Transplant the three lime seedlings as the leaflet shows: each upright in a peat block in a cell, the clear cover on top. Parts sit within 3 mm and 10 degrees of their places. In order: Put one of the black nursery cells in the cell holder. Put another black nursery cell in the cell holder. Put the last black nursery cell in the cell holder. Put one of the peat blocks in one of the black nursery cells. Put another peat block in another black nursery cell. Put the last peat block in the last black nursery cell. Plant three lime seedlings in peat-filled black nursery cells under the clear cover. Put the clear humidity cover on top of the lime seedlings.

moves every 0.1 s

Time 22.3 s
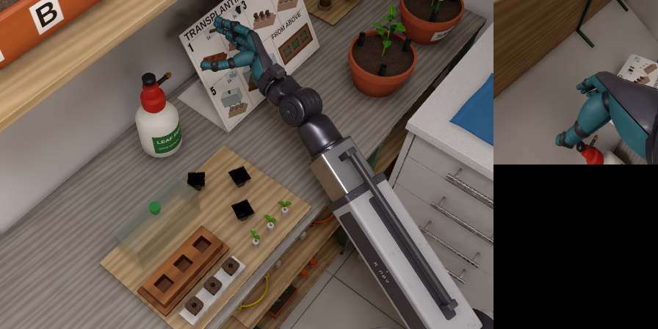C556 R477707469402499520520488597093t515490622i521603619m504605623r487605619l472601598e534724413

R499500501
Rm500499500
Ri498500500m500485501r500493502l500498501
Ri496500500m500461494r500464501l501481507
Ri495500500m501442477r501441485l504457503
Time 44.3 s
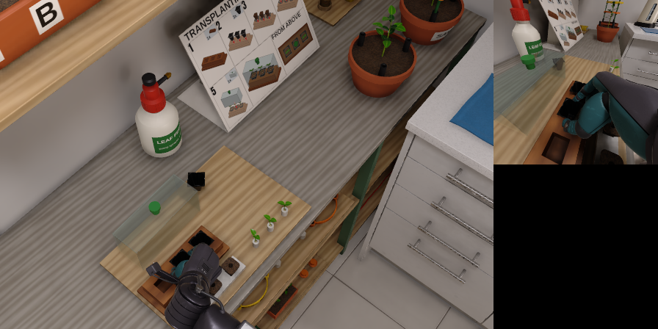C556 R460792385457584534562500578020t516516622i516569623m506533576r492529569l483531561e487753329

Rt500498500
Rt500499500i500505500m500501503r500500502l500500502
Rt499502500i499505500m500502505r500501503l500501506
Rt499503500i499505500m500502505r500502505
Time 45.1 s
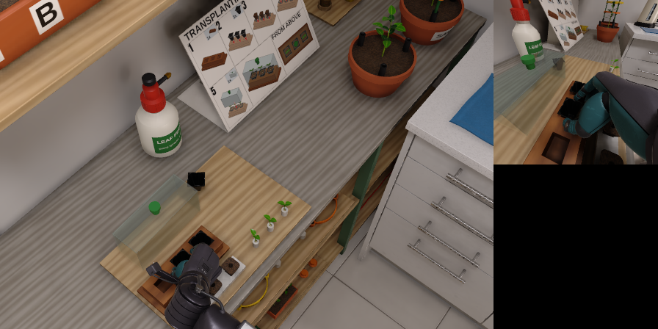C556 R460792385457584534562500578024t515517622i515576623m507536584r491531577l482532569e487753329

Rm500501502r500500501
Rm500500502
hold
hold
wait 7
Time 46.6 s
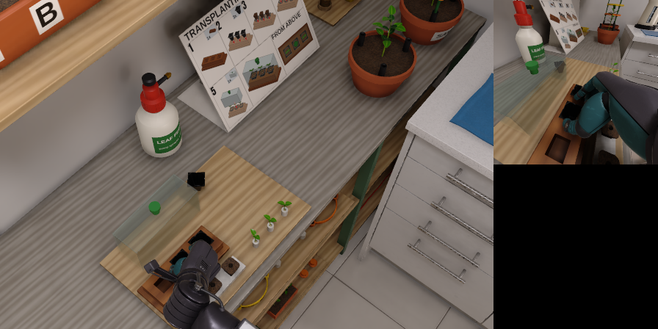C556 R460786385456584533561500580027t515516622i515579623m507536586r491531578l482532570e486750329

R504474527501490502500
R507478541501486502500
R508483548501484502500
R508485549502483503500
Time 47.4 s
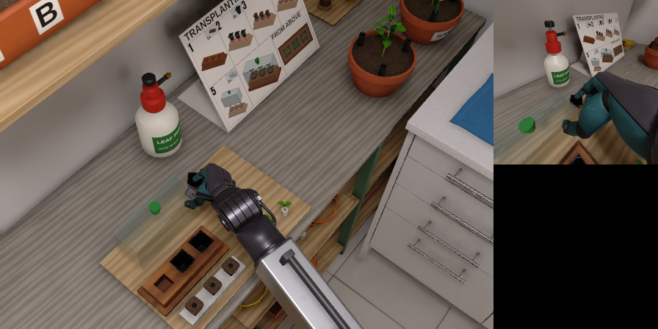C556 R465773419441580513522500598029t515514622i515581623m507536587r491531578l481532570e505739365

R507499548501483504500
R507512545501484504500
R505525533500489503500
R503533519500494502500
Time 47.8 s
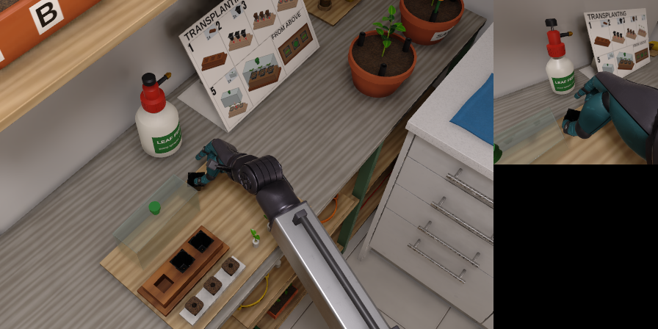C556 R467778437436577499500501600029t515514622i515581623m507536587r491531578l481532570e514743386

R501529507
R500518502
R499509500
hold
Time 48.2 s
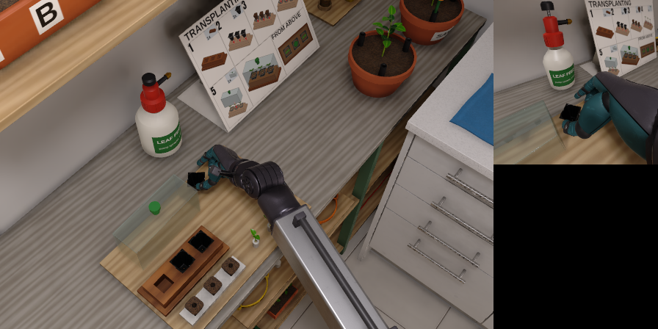C556 R467785438435576499499500600029t515514622i515581623m507536587r491531578l481532570e515750389

R500501500
R500500500
hold
hold
R497506503
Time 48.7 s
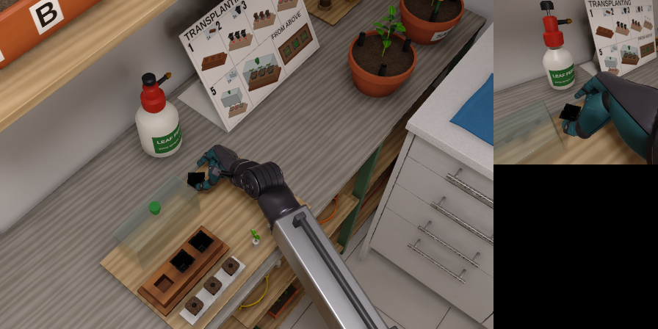C556 R467785438435576499499500600029t515514622i515581623m507536587r491531578l481532570e515751389

R494513505
R493518505500501500500
R495519504
R497515503
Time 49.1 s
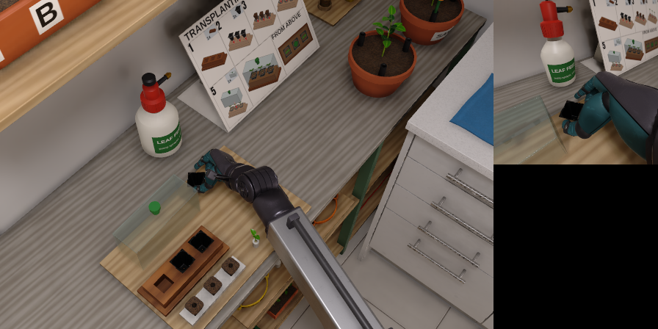C556 R465793440435576500500500600029t515514622i515581623m507536587r491531578l481532570e512756390

R499510501
R500506500
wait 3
Rt500504500
Rt500506500i500497500
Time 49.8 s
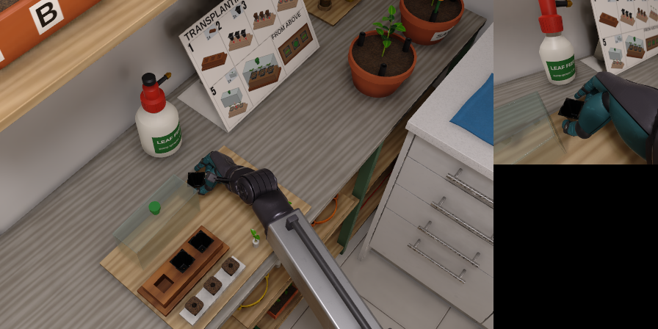C556 R465795440435576500500500600029t515515622i515581623m507536587r491531578l481532570e512759391

Ri500493500
Ri500492500
Rt500504500i500493500
Ri500498500m500500499l501500500
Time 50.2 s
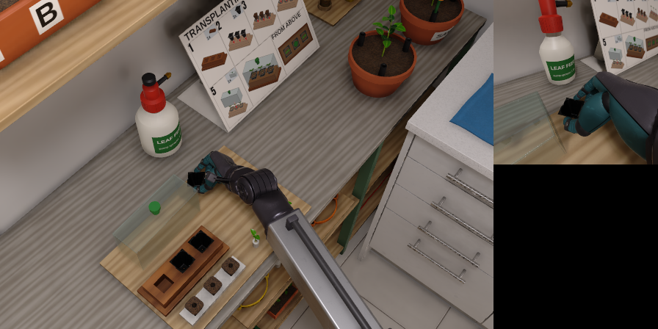C556 R465795440435576500500500600019t515520622i515573623m507536587r491531578l481532570e512759391

Rt500507498i500496499m500499496r500499496l501500497
Rt500508498i500494499m500498496l502499496
R500494500t500508499i500492499m500498496r500499496
R500483500i501492499m500498496r500499496l501499496
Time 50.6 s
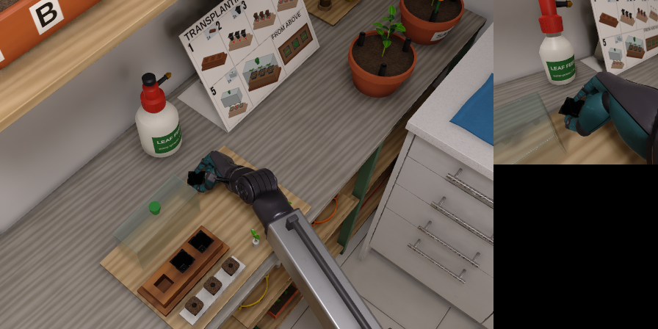C556 R465794440435576500500500600015t515523622i515572623m507535583r491531575l483531566e512758391

R500469500m500498496r500499496l501500497
R500457500m500499496r500499496l501500497
R499450499t501508498m500499496r500499496l501500498
R499448497500501500500
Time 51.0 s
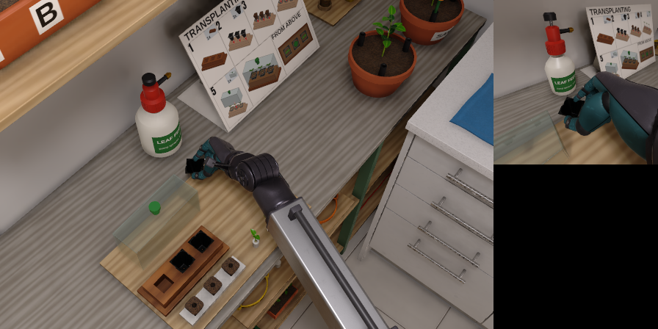C556 R465777440435576500500500600015t515522622i515571623m507533579r492529571l483531563e512744391

R497452489500504500500
R495460477500507500500m500500498r500500497
R492474464500510500500
R490493455500513500500
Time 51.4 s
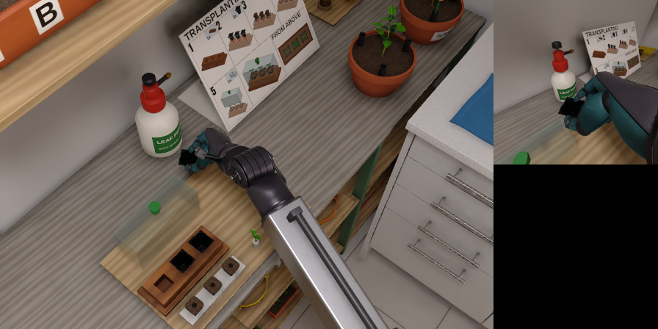C556 R463761431436576506509500600014t515523622i515571623m507533576r492529569l483531561e508729380

R489507450500514500500
R488514449500514500500
R488516450500514499500
R488516450500515499500
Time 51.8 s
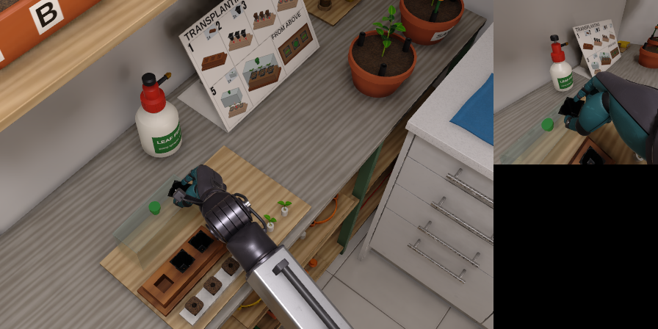C556 R459765411438576519530500596014t515523622i515571623m507533576r492529569l483531561e500733355

R489516450500515500500
R488516449500514500500
R488517450499514500500
R488518451499514499500
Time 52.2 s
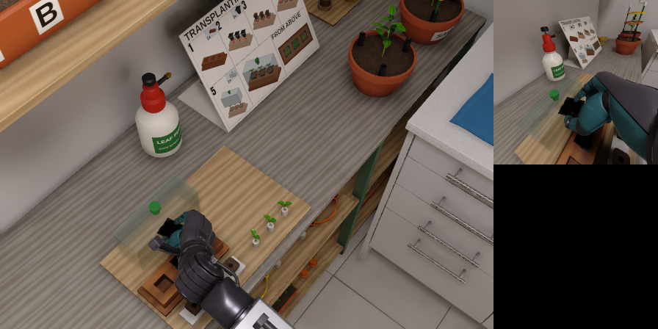C556 R454771390443576532549500587014t515523622i515571623m507533576r492529569l483531561e490739332

R489520454499513499500
R490523460499512499500
R493523472499509500500
R496519486
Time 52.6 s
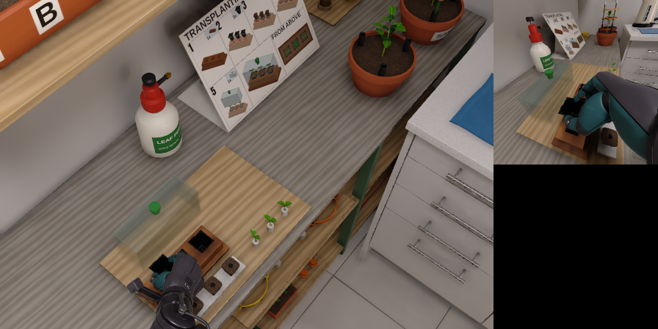C556 R451779373450576541563500577014t515523622i515571623m507533576r492529569l483531561e482746317

R498513495
R499506499500500499500
R500502500
hold
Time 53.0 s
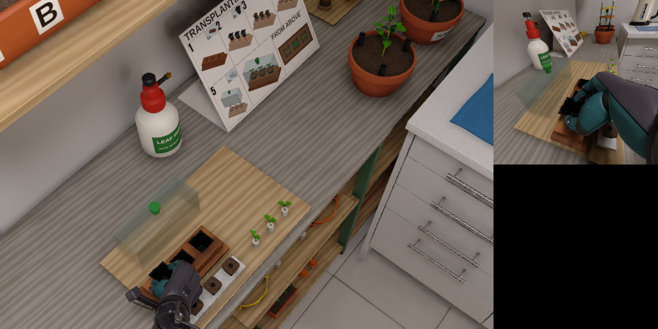C556 R451782372451576542564499577014t515523622i515571623m507533576r492529569l483531561e481749315

R500501501499500500500
hold
hold
hold
R498505501500498500500
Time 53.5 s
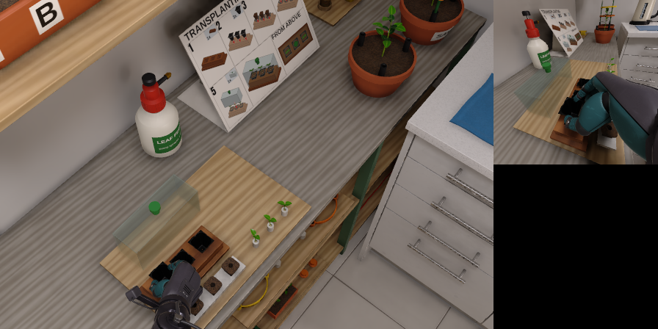C556 R450783372450576541564500577014t515523622i515571623m507533576r492529569l483531561e481749315

R497511501500497500500
R498517501500497500500
R500519500
R500517500
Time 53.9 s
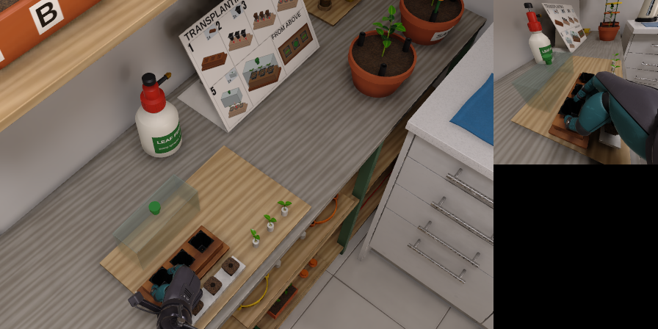C556 R450789372449576540561500579014t515523622i515571623m507533576r492529569l483531561e482754316

R500511501
R500506501
hold
hold
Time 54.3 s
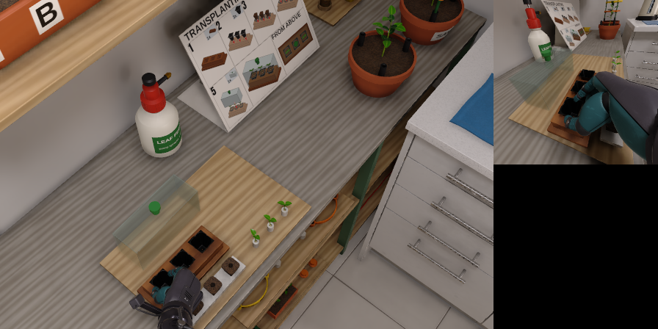C556 R450792372449576540561500579014t515523622i515571623m507533576r492529569l483531561e482756316

hold
Rt500504499i500497500r500500499
Rt499500500i500499500r500499500l501500500
Rt500499500i500501500r499500500l499500500
Rt500499500r500500499l499500500
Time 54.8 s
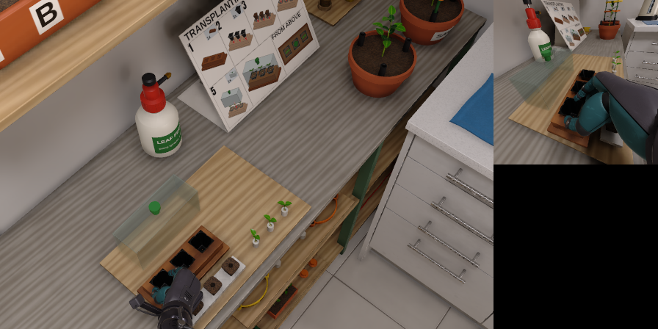C556 R450792372449576539561500579016t515522622i515573623m507533576r492529569l483531561e482756316

Rt500499500i500501500r500501500l500500501
Rt500499500i500501500l501500500
Rt500497500i500503500
Ri500502500
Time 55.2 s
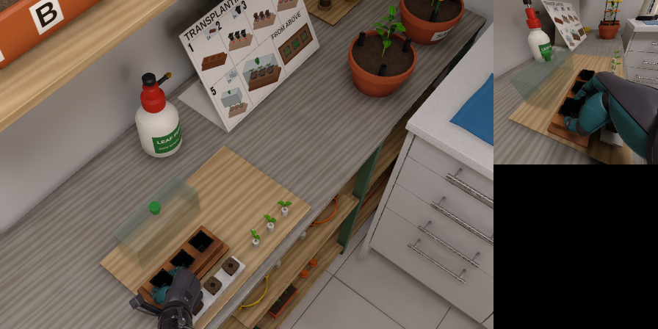C556 R450792372449576539561500579019t515520622i515575623m507533576r492530570l483531561e482756316

Rt500497500i500502500m500501503r500500503l500500502
Rm500502505
Rt500499500i500501500m500502506l500500505
Rm500503505r499502505l500502507
Rm500501503r499501503l500501504
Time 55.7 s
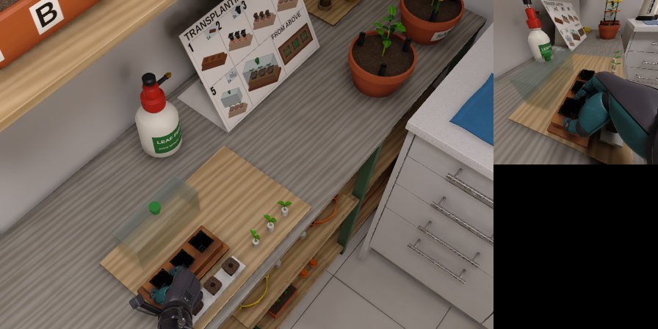C556 R450792372449576539561500579023t515518622i515576623m507535581r492530574l482531566e482756316

Rm499501503r499501503
Rr500500502l500501502
R501497500t501497500i500504500m500501502
R502492498m500501502l500501502
R510490491499501499500t500497500l500500502
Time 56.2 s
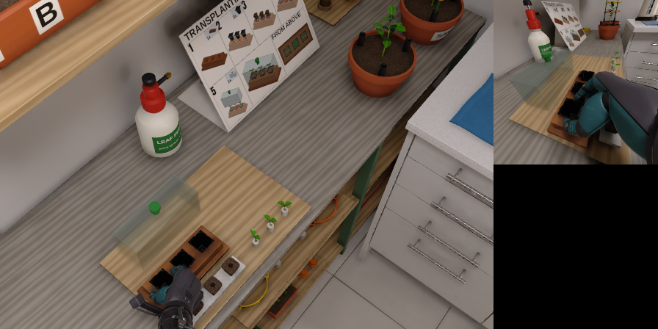C556 R450790372449576539561500579027t515516622i515579623m506536585r491531578l482532569e482755315

R523491480498502498500m500500502
R532493473498503497500
R534494471498503497500
R529496476497502497500
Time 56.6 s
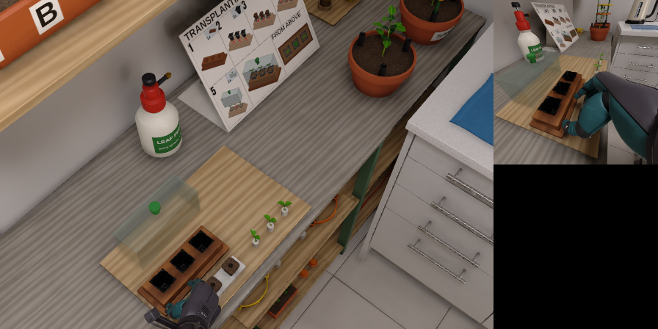C556 R462787361453579539564500577029t515514622i515580623m506536587r491531578l482532570e491751306

R520498484
R511499492499501498500
R504500497
hold
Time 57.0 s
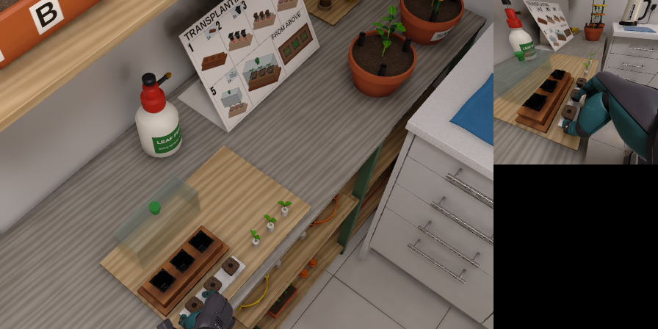C556 R468786356455581539565500576029t515514622i515580623m506536587r491531578l482532570e496750302

hold
hold
hold
R499506504t500502500i500498500
R498513508t500509499i500491500m500499499r500500498l501500500
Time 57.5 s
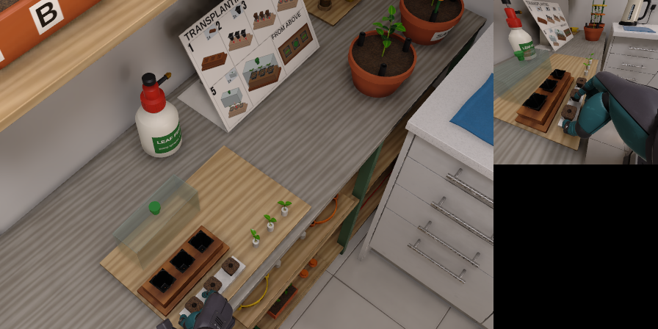C556 R468787357456581539565500576029t515515622i515580623m506536587r491531578l482532570e496751302

R498517510t500502500i500498500m499500500r500501500l500501501
R499518508t500504499i500495500m499500500r500500499
R499515505t500498500i500503500m500500501r500500501
R500510503r500499500
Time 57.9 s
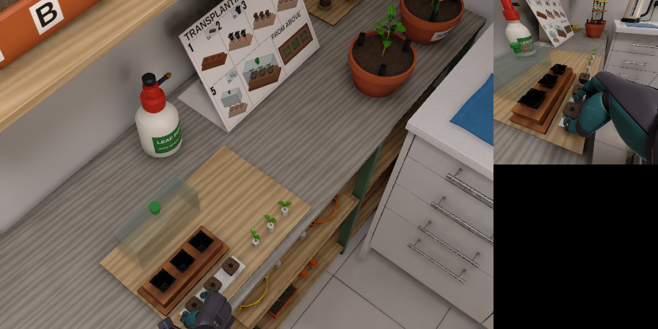C556 R467794360456581538565500576021t515519622i516575623m506536587r491531578l481533571e495757305

R500506501l501500500
Rr500500499
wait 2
Rt500503500i499497500
Rt500505500i499495500
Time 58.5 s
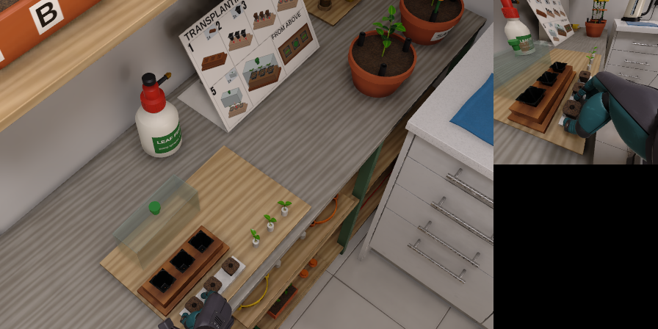C556 R467795360456581538565500576024t515518622i516577623m506536587r491531578l482532570e495758305

hold
Rt500504500i500494500
Rt500503500i500495500
Rt500503500
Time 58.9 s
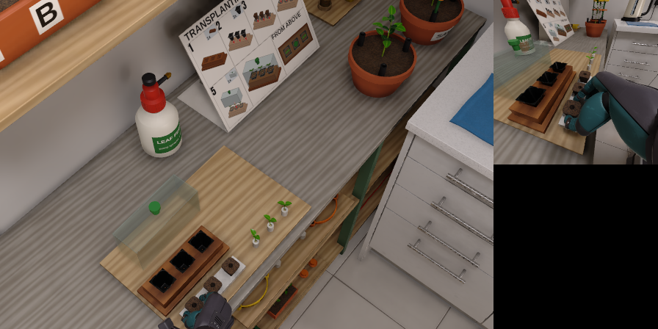C556 R467795360456581538565500576015t515523622i515571623m506536587r491531578l482532570e495758305

R500500501t500499500i500497500
Rt500504499i501493499m500500497r500499498l501500499
R500495501m500499496r500499496l501499497
R500487501t501506499m500498496l501499496
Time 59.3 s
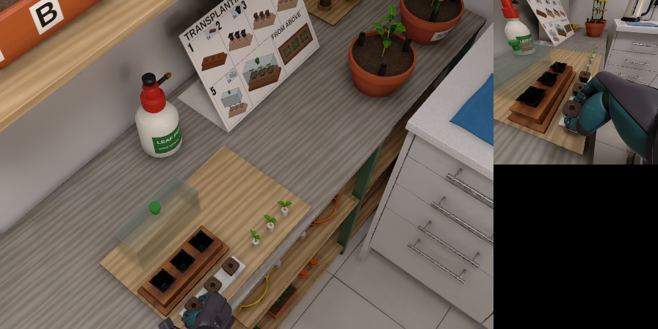C556 R467795360456581538565500576014t515522622i515568623m506536585r492531577l482532569e495757305

R498477502m500498496r500499496l501499496
R496467503m500498496r500499496l501500497
R487466509r500499496l501500498
R474473519500499500500m500500497
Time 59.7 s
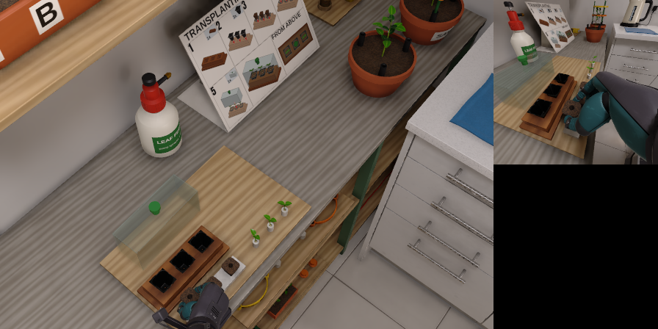C556 R465782361456581538565500576013t515523622i515567623m506534581r492530573l483531565e492747307

R466483525
R466491525500499500500
R473498519
R484504512
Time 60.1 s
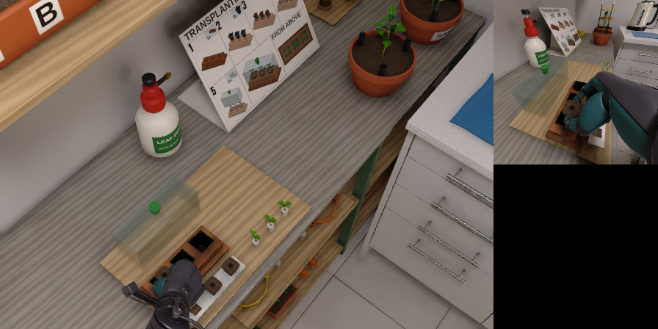C556 R451778371456581537564500577013t515523622i515567623m506534579r492529572l483531564e479742316

R493505506
R498503502
hold
hold
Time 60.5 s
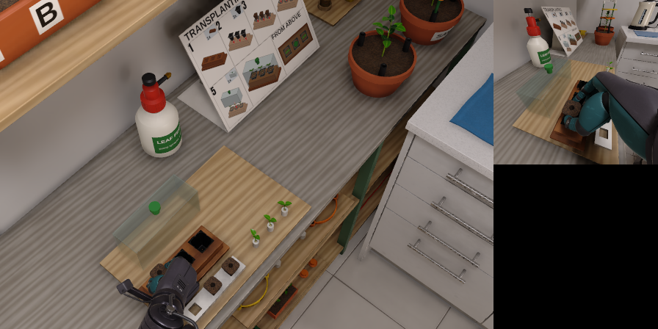C556 R450779372455581538564500577013t515523622i515568623m506534579r492529572l483531564e478744317

R500500501
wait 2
R500507501
R500513502500501500500
R500518502
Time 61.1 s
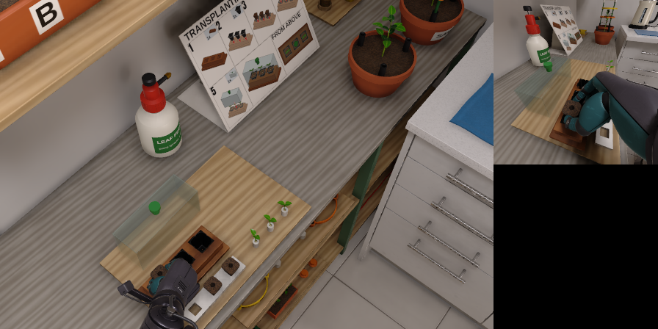C556 R450782372455581538565500576013t515523622i515568623m506534579r492529572l483531564e477746317

R500519501
R500515501
R500510501
R501506501
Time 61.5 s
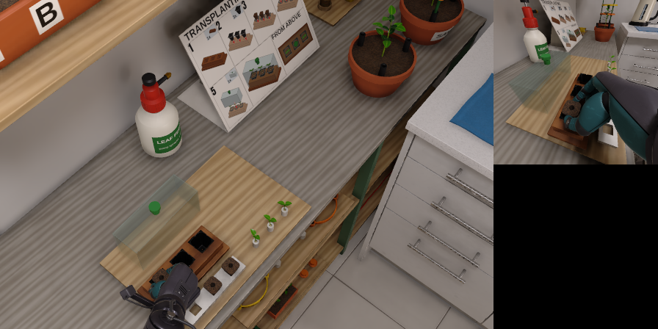C556 R450788372456581538565500576013t515523622i515568623m506534579r492529572l483531564e477751317

hold
R500500500
hold
Rt500504499i500497500r500500498
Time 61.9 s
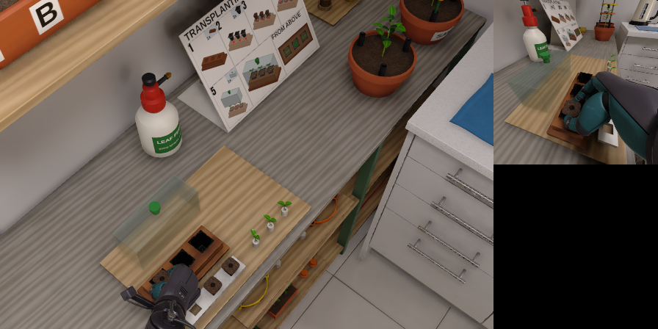C556 R450789372456581538565500576013t515523622i515568623m506534579r492529572l483531564e477752317

Rt500501500i500499500r500500499
Rt500499500i500500499r500500501
R500500501i501500500r500500501
Rt500499500i500501500
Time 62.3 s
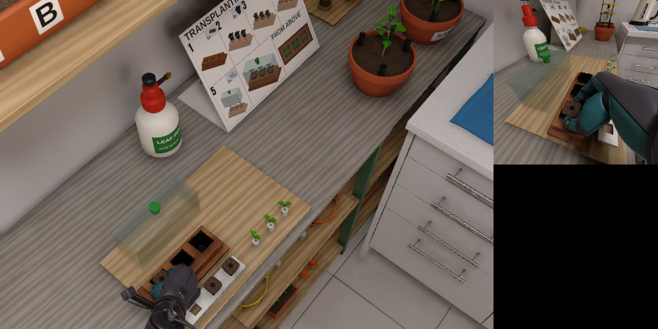C556 R450789372456581538565500576015t515521622i515569623m506534579r492529573l483531564e477752317

Rt500499500r500500499
Rt500498500i499502500r500500499
Ri500502500
hold
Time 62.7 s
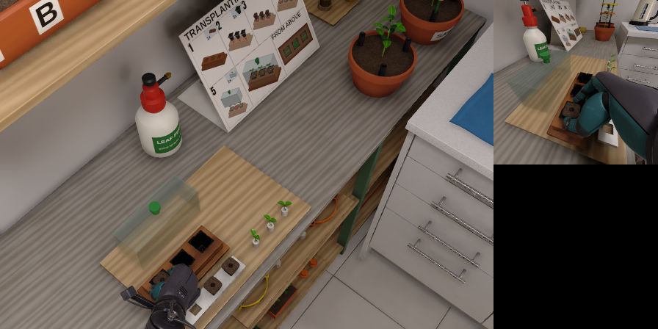C556 R450789372456581538565500576017t515520622i515570623m506534579r492530573l483531564e477752317

Rt501500500i500503500m500501503r500500502l500500502
Rt500501500i500503500r499501503
Ri500503500m500501503l499501504
Rm500501503r499501503l499501504
Rm500501503l500501502
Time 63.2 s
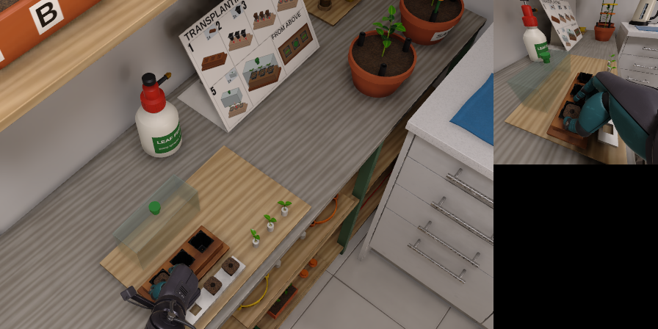C556 R450789372456581538565500576019t515520622i515574623m506535583r491531577l482532568e477752317

Rm500501503r500501502l500501502
Rl500501502
Rm500500502
Rm500500502
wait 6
R499496500t500503500i500498500
R501491498t500499500i500501500
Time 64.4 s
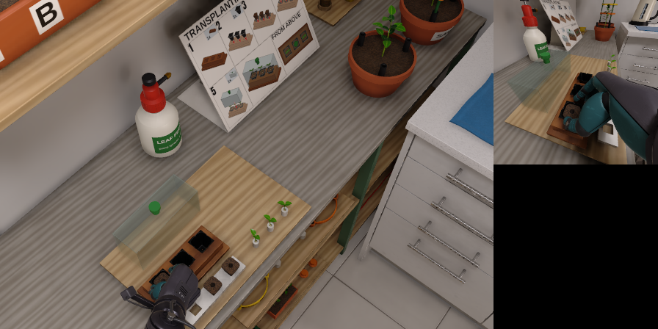C556 R450788372456581538565500576019t515521622i515574623m506536587r491532578l482533570e477751317

R514490497t500497500i500504500
R530493496
R542495495
R546496494
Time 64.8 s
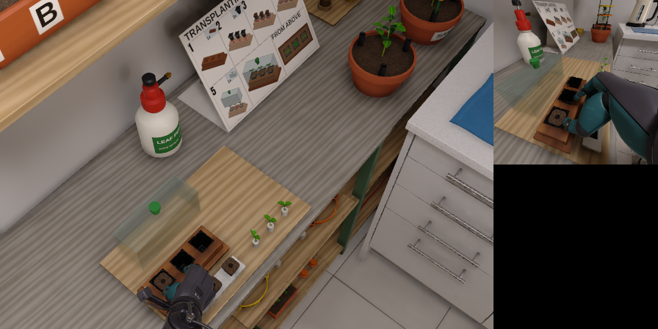C556 R460785370455581538565500576024t515518622i515577623m506536587r491532578l482533570e488748315

R544498495
R537502496
R525505498
R513506499
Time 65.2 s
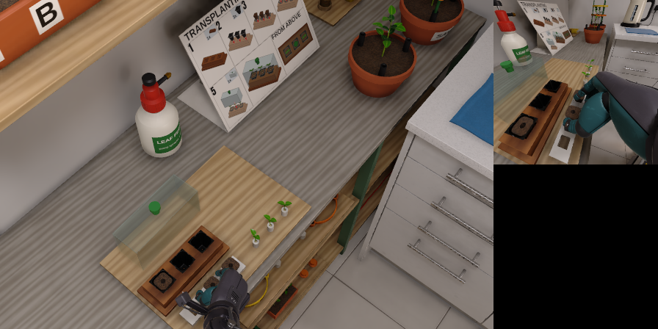C556 R476785368455581538565500576024t515518622i515578623m506536587r491532578l482533570e503749312

R505505500
hold
hold
hold
hold
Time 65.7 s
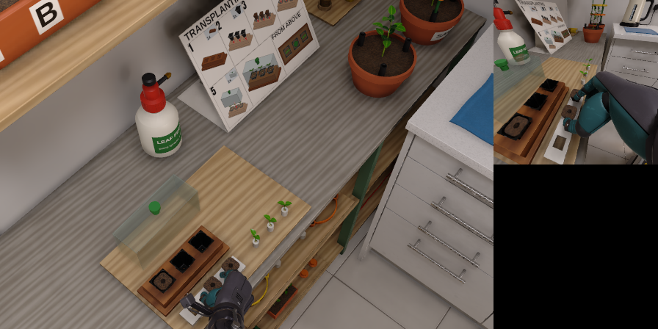C556 R477786368456581538565500576024t515518622i515578623m506536587r491532578l482533570e504750311

R499507505
R499514508500499500500
R499517509
R499517508500499500500
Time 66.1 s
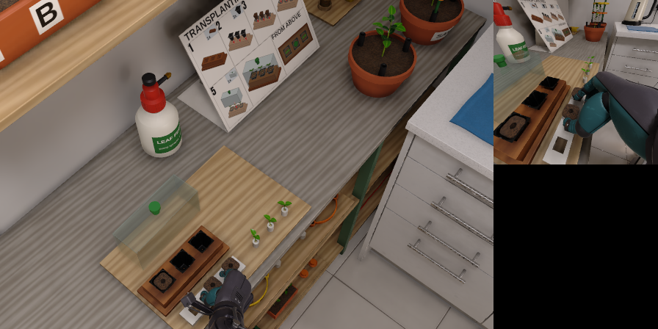C556 R477790370455581538564500577024t515518622i515578623m506536587r491532578l482533570e504754313

R499515505
R500511502
hold
hold
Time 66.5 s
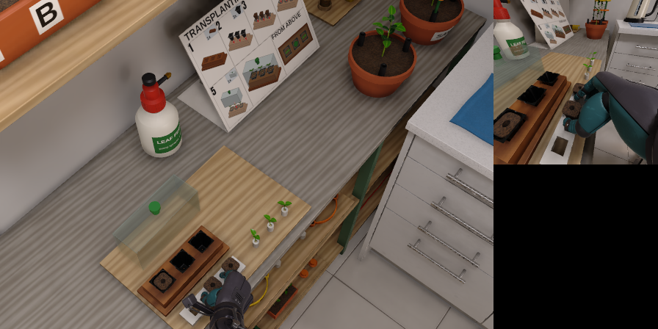C556 R477795371455581538564500577024t515518622i515578623m506536587r491532578l482533570e504758314

hold
Rt500505500i500504500l501500501
R499501501t500506500i500501500
Rt500506500i500496500
Rt500505500i500493500
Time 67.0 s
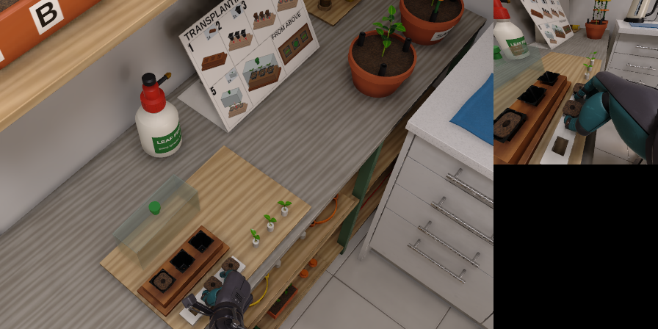C556 R477795371455581538564500577019t515523622i515578623m506536587r491532579l482533570e504758314

Rt500504500
Ri500495500
Rt500499500i500495500
Rt500503499i500491499m500500498r500499498l500500499
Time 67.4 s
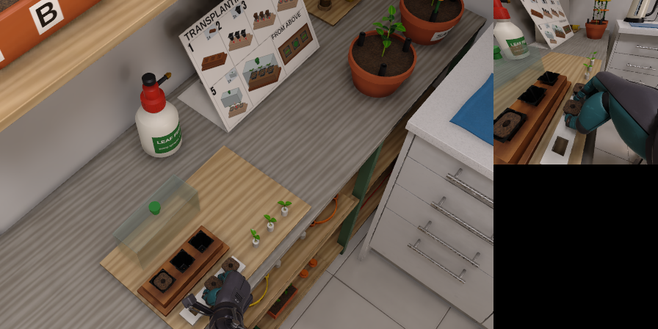C556 R477795371455581538564500577014t515526622i515573623m506536587r491532579l482533570e504758314

R500495500t500504498m500498496r500499496l501499497
R500487500t501507498i501493499m500498496l501499496
R499477501t501506499m500498496r500499496l501499496
R496467504m500499496r500499496
